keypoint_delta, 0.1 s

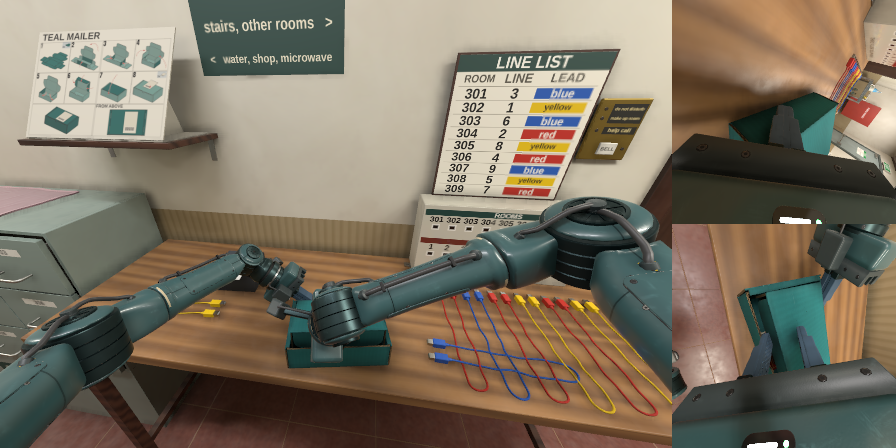R -34 419 343, -18 81 55, -2 -56 83, 36. L -56 476 472, 76 65 -4, 65 -76 0, 0. Base. Head 0 27. Camera 1335, 0 45 89, 100 0 0

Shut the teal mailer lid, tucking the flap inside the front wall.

R499498504502500496502508491 L500500500 B500500500
